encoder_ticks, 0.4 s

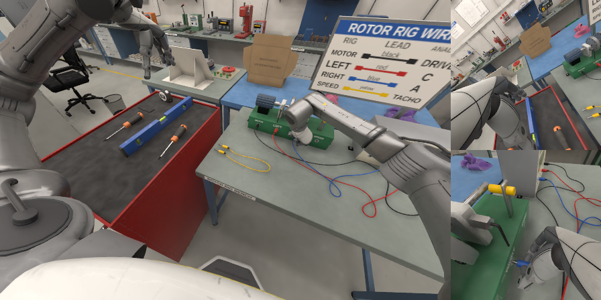R joints 68 34 -59 70 -134 94 -19, 760 -160 43, 53 22 -82, -21 -90 -38, 0, tips 18 40 121, 19 62 123, 7 49 68, -11 47 60. L joints 58 79 -17 124 81 -99 52, 568 363 389, 0 0 -100, -100 0 0, 104, tips 9 10 133, 25 -112 135, 6 -113 135, -11 -113 131. Torso joints 728. Base. Camera 130 24 566, 65 19 -74, 28 -96 0
2825,2440,1373,2839,524,3118,1828,0,18,40,121,19,62,123,7,49,68,-11,47,60,2704,2952,1852,3455,2964,926,2644,104,9,10,133,25,-112,135,6,-113,135,-11,-113,131,728,0,0,2048

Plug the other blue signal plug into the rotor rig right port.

2833,2427,1374,2793,521,3098,1804,0,21,66,108,25,36,105,7,49,68,-11,47,60,2705,2949,1850,3453,2962,926,2643,104,9,10,133,25,-112,135,6,-113,135,-11,-113,131,728,0,0,2048
